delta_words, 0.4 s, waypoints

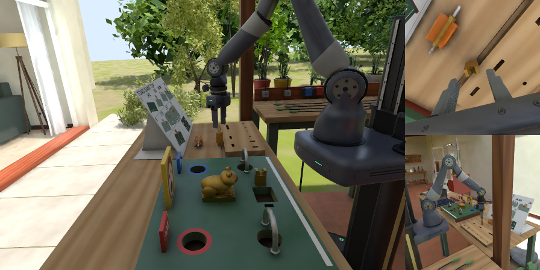R 56 293 937, 1 100 0, 59 0 81, 48. Base. Camera 393, -2 34 94, 100 5 0

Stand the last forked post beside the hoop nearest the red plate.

R down 13 near 1 tipaway 0
